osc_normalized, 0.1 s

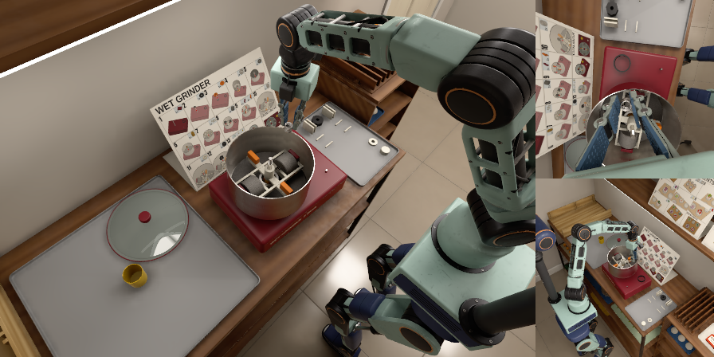R 533 73 285, 3 -9 -100, -93 -37 0, 21. Base. Camera 158 552 926, 37 -40 -84, -69 -72 4

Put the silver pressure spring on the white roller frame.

[-0.041, 0.143, 0.003, -0.003, -0.004, 0.017, 0.85, 0.000, 0.000, 0.000]
